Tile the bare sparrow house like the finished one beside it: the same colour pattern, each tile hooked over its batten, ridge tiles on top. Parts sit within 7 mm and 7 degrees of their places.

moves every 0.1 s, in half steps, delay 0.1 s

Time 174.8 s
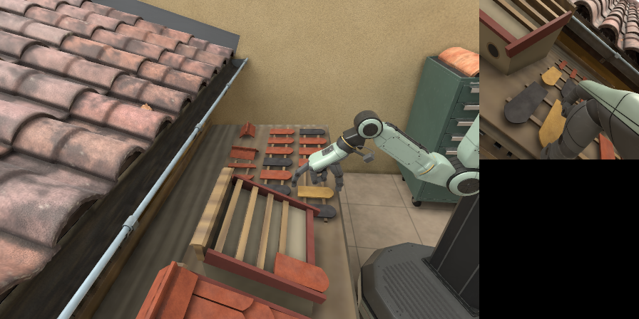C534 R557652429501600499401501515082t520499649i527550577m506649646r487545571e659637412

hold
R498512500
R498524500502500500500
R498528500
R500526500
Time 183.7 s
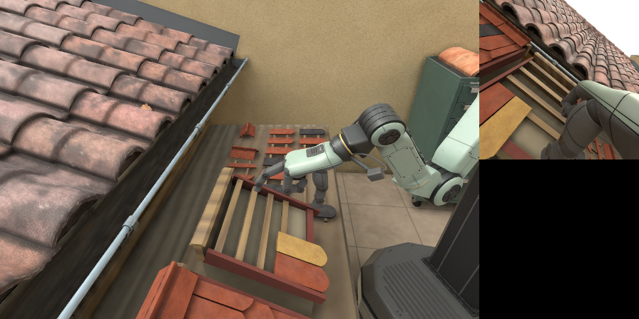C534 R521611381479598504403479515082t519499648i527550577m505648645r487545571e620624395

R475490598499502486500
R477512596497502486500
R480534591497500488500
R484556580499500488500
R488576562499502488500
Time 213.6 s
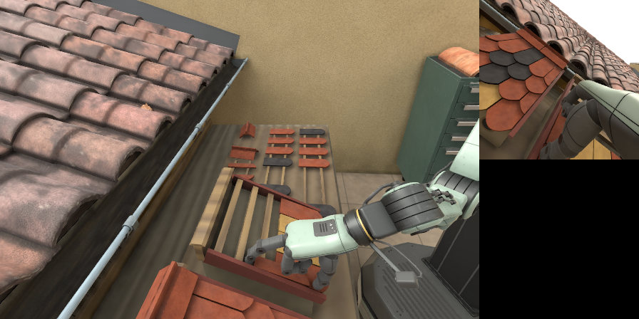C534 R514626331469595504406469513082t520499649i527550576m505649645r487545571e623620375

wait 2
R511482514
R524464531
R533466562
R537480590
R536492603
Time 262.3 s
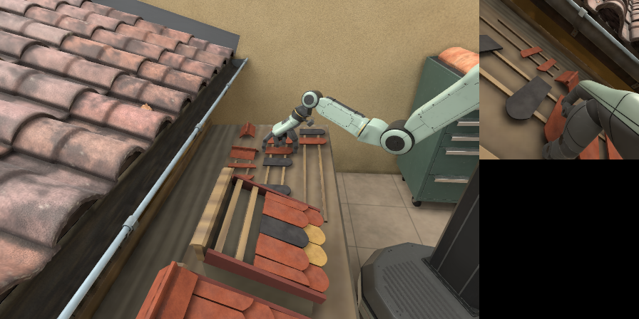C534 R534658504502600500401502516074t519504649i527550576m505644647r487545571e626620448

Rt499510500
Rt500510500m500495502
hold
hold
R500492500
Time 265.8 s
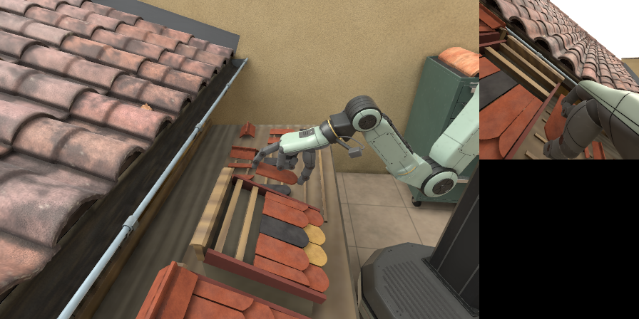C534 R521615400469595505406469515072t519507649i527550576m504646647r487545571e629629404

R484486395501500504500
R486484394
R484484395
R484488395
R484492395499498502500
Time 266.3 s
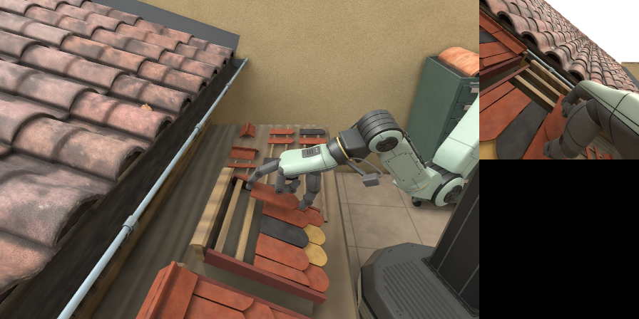C534 R516611370467594506407467515072t519507649i527550576m505646647r487545571e622624391

R482496395
R479502398
R476508407500500502500
R478522433
R482530465
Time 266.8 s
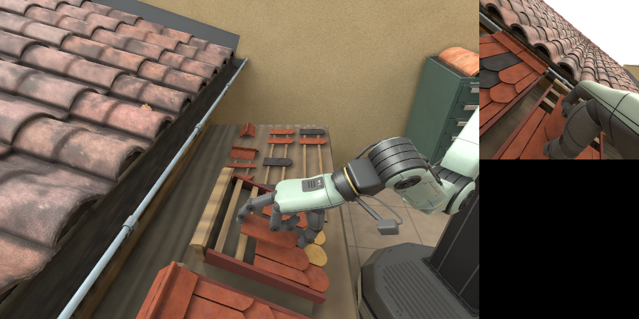C534 R510611343467594506407466514072t519507649i527550576m505646647r487545571e617617377

R490522490
R496506501
hold
hold
R496506501500502498500
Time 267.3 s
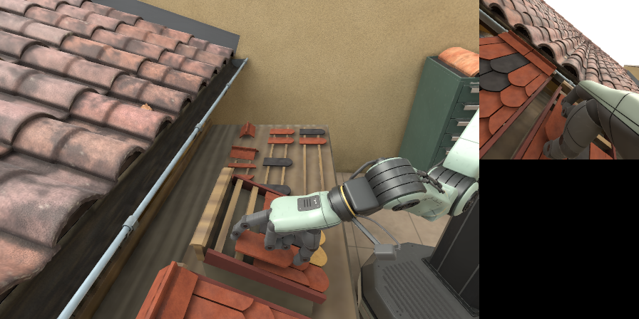C534 R507615338466594506407466514072t519507649i527550576m504646647r487545571e617616375

R492512502499504494500
R490514502499502494500
R492514500499502496500
R496514499
R498512499
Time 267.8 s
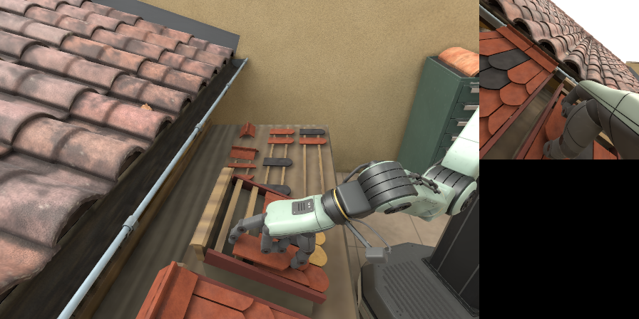C534 R505618338470595505406469517072t519507649i527550576m505646647r487545571e615615375

R500508500
hold
hold
Rt502494500m500503499
Rt503493500
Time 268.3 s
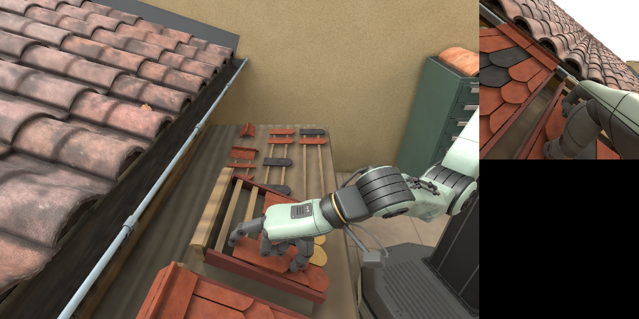C534 R505620338470595505406469517072t519507649i527550576m504646647r487545571e615615375

Rt503493500m500504498
Rt501495500m500502499
Rt499497500m500500499
Rt498498500m501499500
hold
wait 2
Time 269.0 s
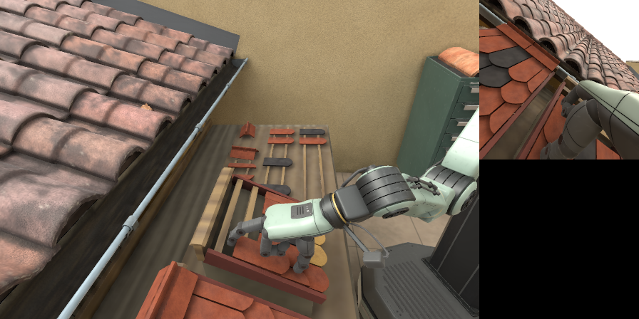C534 R505620338470595505406469517082t520498649i527550576m505649645r487545571e615615375

R507478513501500496500
R517454531501500494500
R523442554498500492500
R525446574497498488500
R525456589499498486500
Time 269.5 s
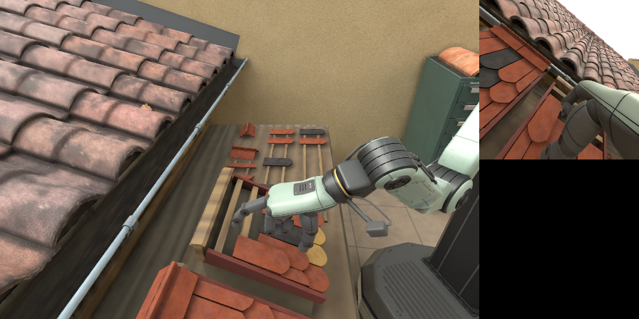C534 R509610346474597505405474517082t520498649i527550576m505649645r487545571e614615376

R522468595499500486500
R521480600499500486500
R520490602499500486500
R515502601499500488500
R513510600499500488500
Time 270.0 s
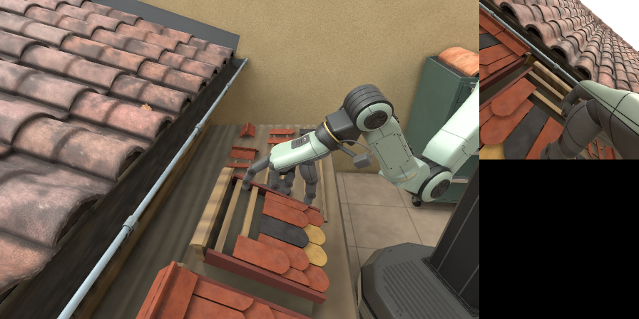C534 R516604372486599502402485516082t520498649i527550576m505649645r487545571e609615388

R513520600499500488500
R510530598500500490500
R508538595500500492500
R507544593500498492500
R504552589499500494500
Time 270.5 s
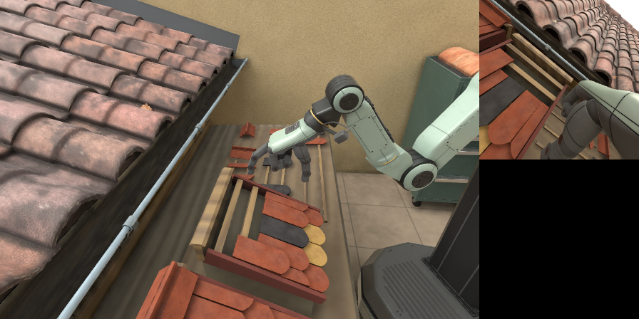C534 R520612399495600501401495515082t520498649i527550576m505649645r487545571e611619402

R501558584499500496500
R502564580501500496500
R499566576501500496500
R498572572499500496500
R497576568
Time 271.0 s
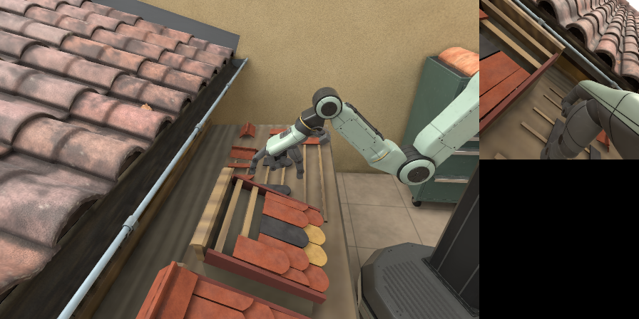C534 R521631423500600500401500515082t520498649i527550576m505649645r487545571e620625415

R496580561500500498500
R496580552501500498500
R494572538
R497558523
R500532510
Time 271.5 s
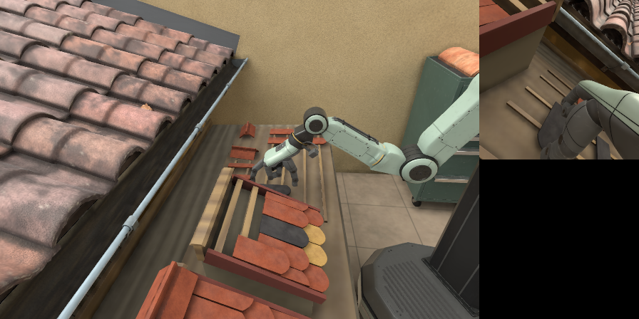C534 R520651436502600500401502515082t520498649i527550576m505649645r487545571e626628419

hold
hold
hold
R498512500
R498524500498500500500
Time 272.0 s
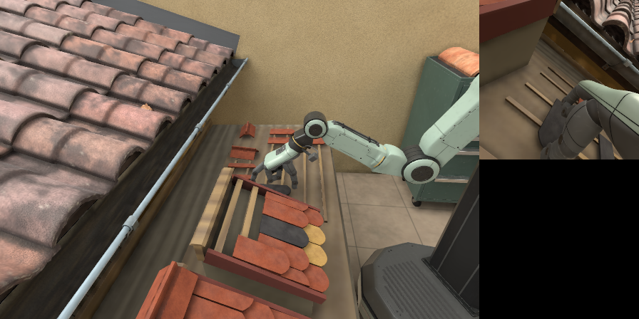C534 R520653437502600500401502515082t520498649i527550576m505649645r487545571e627628419

R500526500
R500522500
R500514500
hold
hold
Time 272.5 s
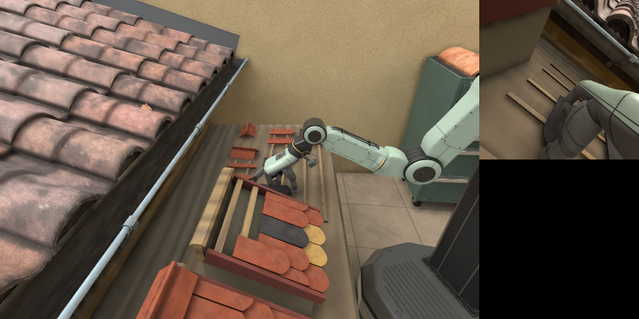C534 R520658437502600500401502515082t520498649i527550576m505649645r487545571e628629419

hold
Rt499506500m500495502
hold
Rt499506500
Rt500507500m500495502
Rt500508500
Rt500510500
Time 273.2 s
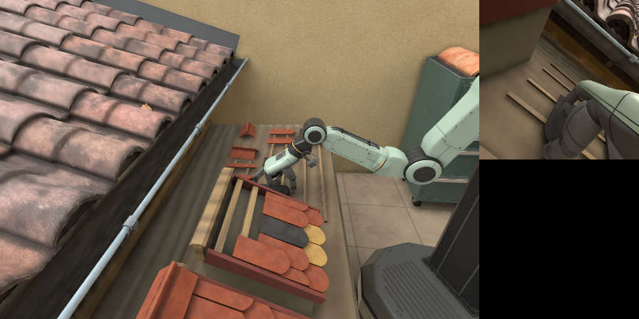C534 R520658437502600500401502515074t519504649i527550576m505645647r487545571e628629419

Rt499510500
Rt499510500
Rm500495502
Rt499508500
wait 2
R500494500
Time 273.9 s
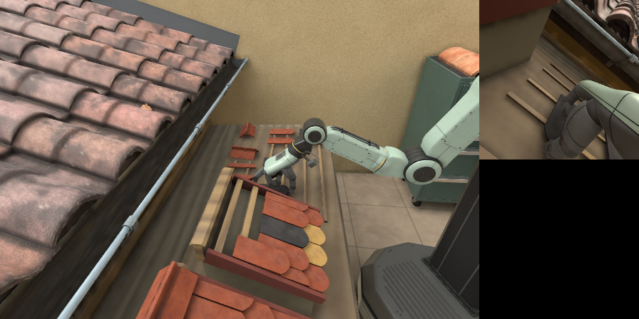C534 R520658437502600500401502515072t519508649i527550576m505647646r487545571e628629419

R500486500
R500474500
R500466498
R500458500
R500456500
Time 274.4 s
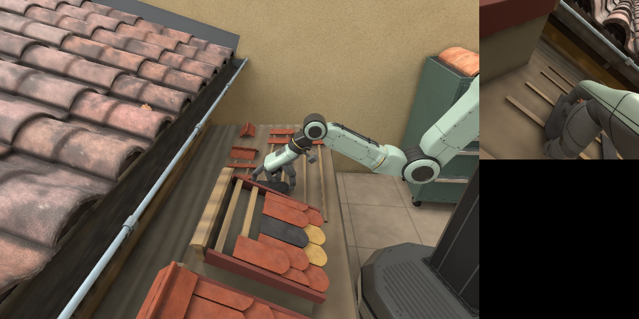C534 R520653436501600500401501515072t519508649i527550576m505647646r487545571e627628419

R500470500
hold
R500498500
hold
R500494500
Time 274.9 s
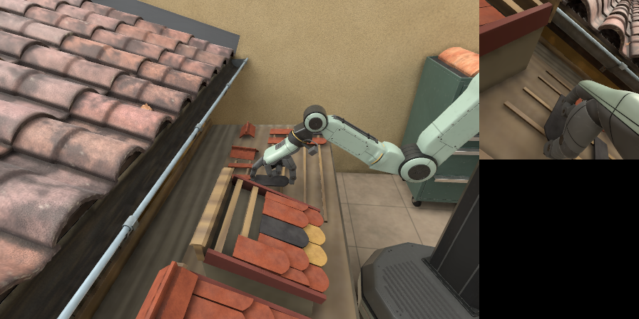C534 R520647436502600500401502515072t519508649i527550576m505647646r487545571e625627420

R503472493501500506500
R504446483503500514500
R508432463505500519500
R509426442503500524500
R508430426503500524500
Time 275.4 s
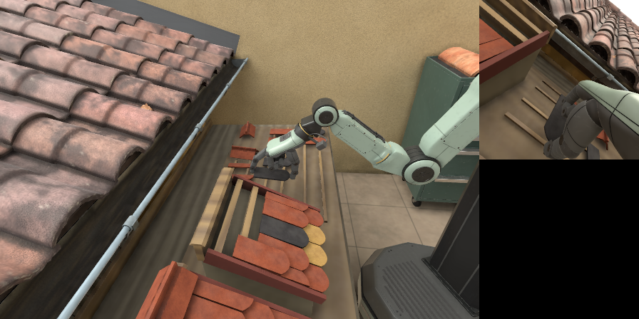C534 R520635431490599502402490515072t519508649i527550576m505647646r487545571e626628418

R506438419505500519500
R503444415504500516500
R503450413501500514500
R502454409500498510500
R501458407502498508500
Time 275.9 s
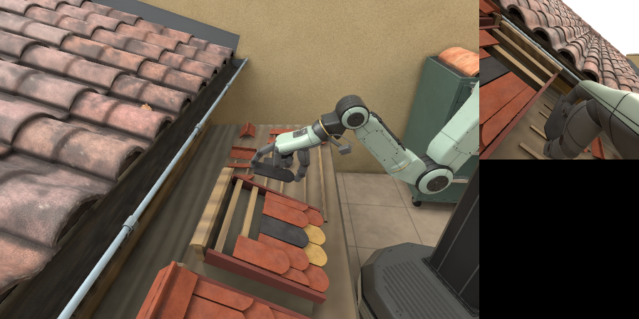C534 R520619408473596506405473515072t519508649i527550576m505647646r487545571e629629409

R499460406502500508500
R496464404499500506500
R494470403499500504500
R492476401501500504500
R488484402501498504500
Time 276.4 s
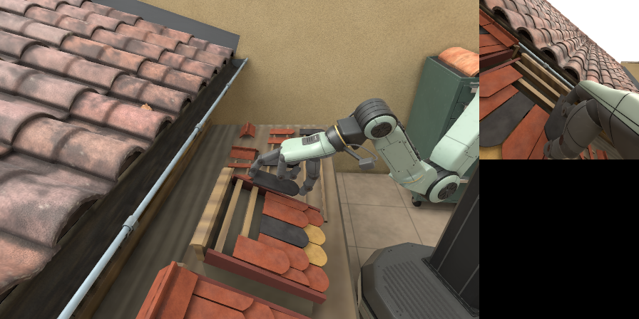C534 R519609382468594507407467514072t519508649i527550576m505647646r487545571e624626397

R485490401
R480504404499500502500
R473516410
R473530434500498502500
R477536462
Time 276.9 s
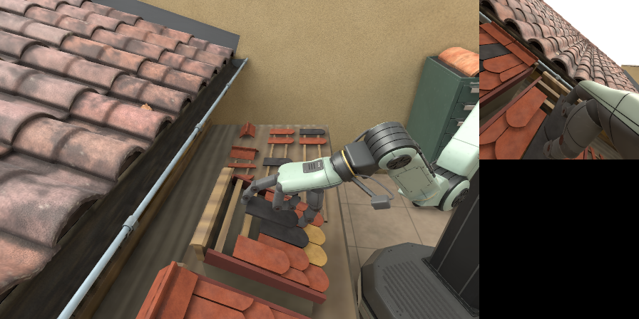C534 R512610356466594507407465514072t519508649i527550576m505647646r487545571e620621384

R486524485
R496506499499500502500
hold
R500500502
hold
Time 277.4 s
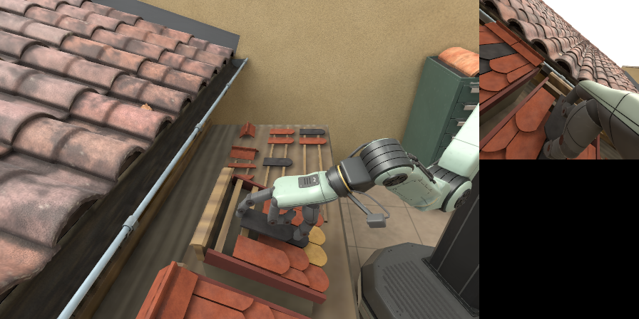C534 R510614353465593507407465513072t519508649i527550576m505647646r487545571e620621383

R498508500501500496500
R496514501502500491500
R494516501502500491500
R494518499501500494500
R496518499
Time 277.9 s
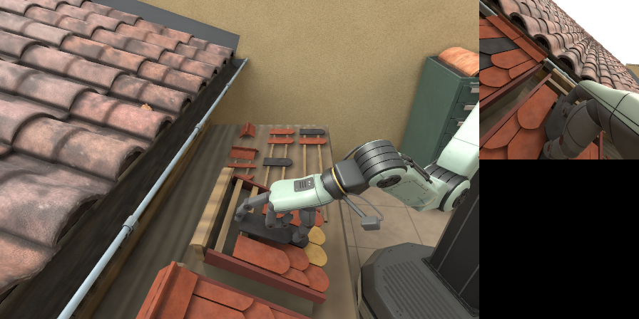C534 R509617353470595508406469513072t519508649i527550576m505647646r487545571e619620382

R498514500
R500508500
hold
R500500500
hold
Rt502494500m501503498
Rt503494500
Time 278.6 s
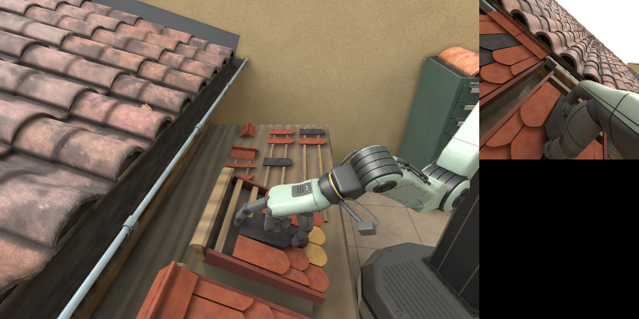C534 R508620353471595508406470513072t519507649i527550576m505647646r487545571e619620383

Rt503493500m501503498
Rt501495500
Rt499497500m500500501
hold
Rt498499500m499499501
Rt499499500
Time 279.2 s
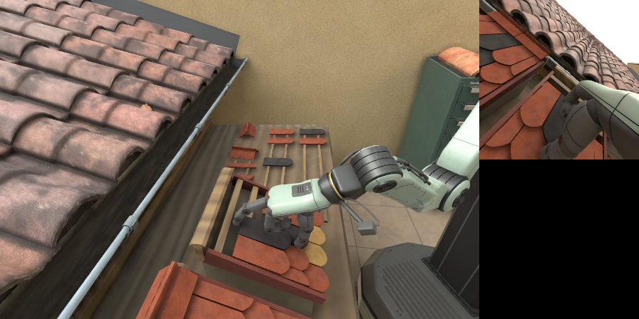C534 R508620353471595508406470513082t520499649i527550576m505649645r487545571e619620383

hold
hold
R509480514
R520462532
R527460562500500498500
R529472588499500496500
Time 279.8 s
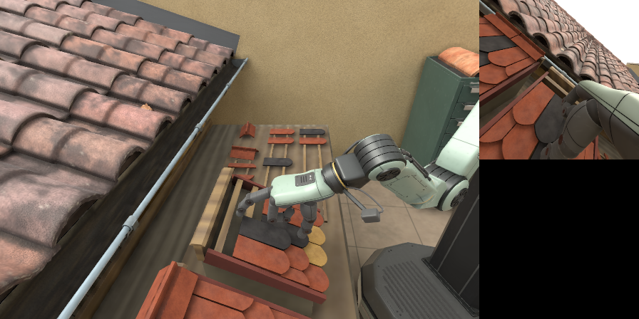C534 R511615358471595508406470513082t520498649i527550576m505649646r487545571e619621384

R526482603499500494500
R523492608501502494500
R521500608501502494500
R520506606498500492500
R518508607498500492500
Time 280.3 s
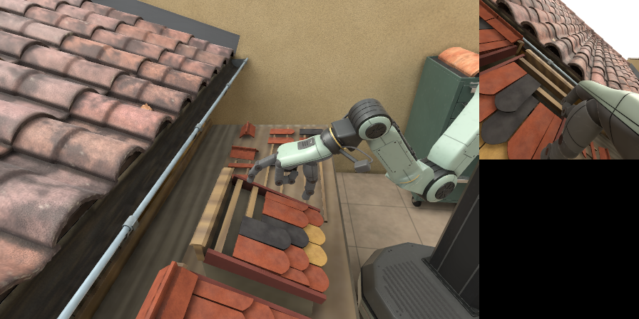C534 R519612386475597507404475514082t520498649i527550576m505649645r487545571e621625396

R517514607498502492500
R514518606498502492500
R514520606500500492500
R514524606500500492500
R512526604498502492500
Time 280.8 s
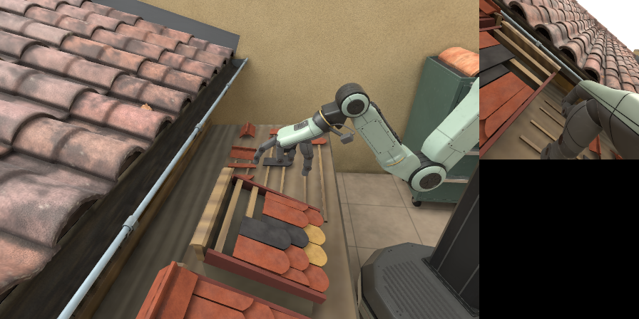C534 R525617418483598505403483514082t520498649i527550576m505649645r487545571e624627412

R509528603498502490500
R509532603498502490500
R507536601498500490500
R507538601498500492500
R506540599500502492500
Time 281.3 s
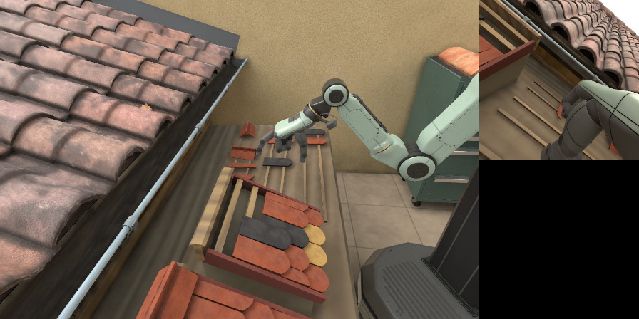C534 R528627446492600502402491515082t520498649i527550576m505649645r487545571e626627424

R504546598500502492500
R501550594498500492500
R501554594498500492500
R502558590501502494500
R500564582501502494500
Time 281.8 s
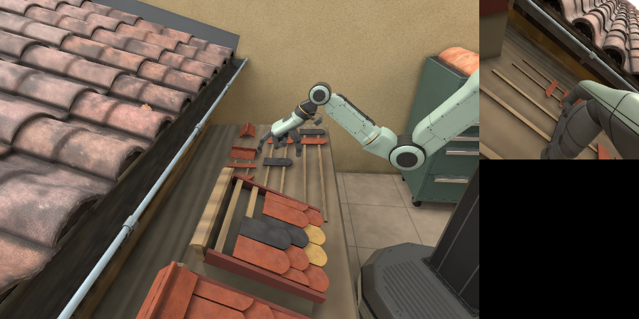C534 R529639469499600500401499516082t520498649i527550576m505649645r487545571e626625433

R499562560
R498554537
R500532516502500500500
hold
hold
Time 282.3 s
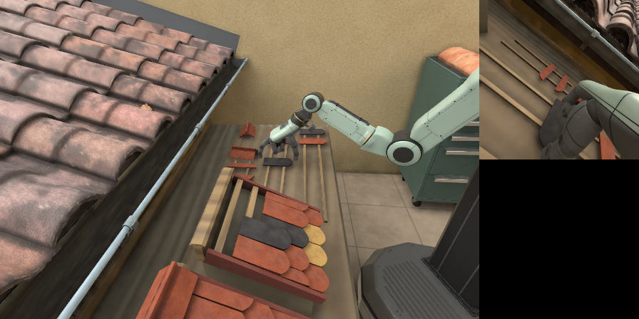C534 R529652481502600500401502516082t520498649i527550576m505649645r487545571e626624438

hold
hold
hold
R498512499
R498524499
R500528498500500502500
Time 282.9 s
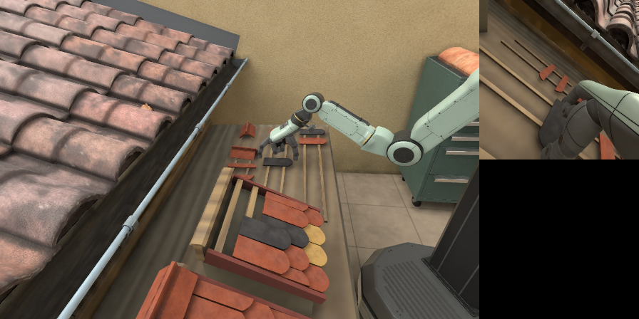C534 R529654481502600500401502516082t520498649i527550576m505649645r487545571e627624437

R500526498
R500516500
hold
hold
hold
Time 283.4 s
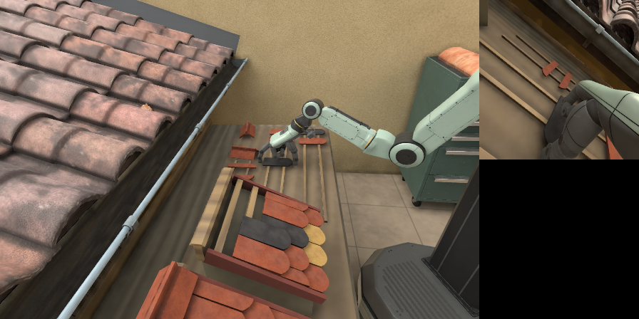C534 R529658481501600500401501516082t520498649i527550576m505649645r487545571e628625436

Rt499506500m500495502
hold
Rt500506500
Rt500508500m500496501
Rt500509500m500495501
Rt500510500m500495502
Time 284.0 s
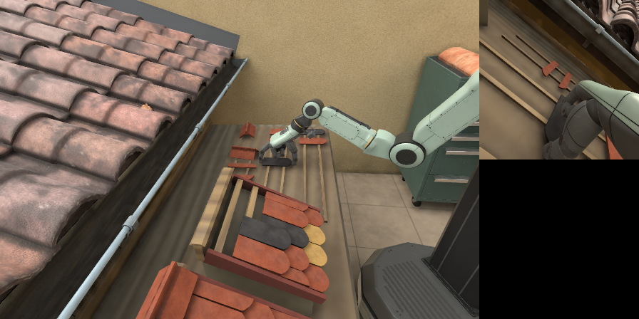C534 R529658481501600500401501516074t519505649i527550576m505645647r487545571e628625436

Rt500510500
Rt500509500
Rt500508500
Rt499506500m501494502
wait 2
R500492500
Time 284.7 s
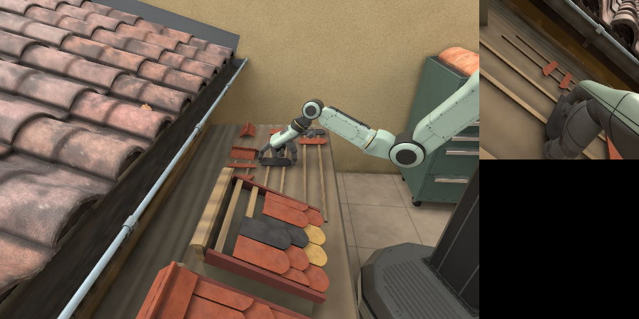C534 R529658481501600500401501516072t519507648i527550576m505646647r487545571e628625436

R500486500
R500476500
R502466500
R500456500
R500454500
